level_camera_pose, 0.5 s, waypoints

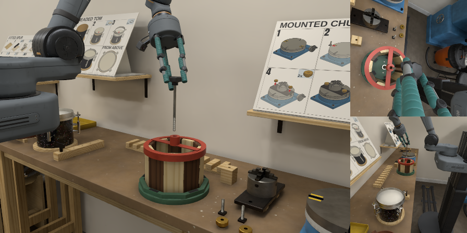R -3 88 868, 17 82 -55, 26 -57 -78, 45. Base. Camera 414, 0 22 98, 100 -1 0
R499522467517582445526443422045 B500500500

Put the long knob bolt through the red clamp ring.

R499526467518582446526443422036
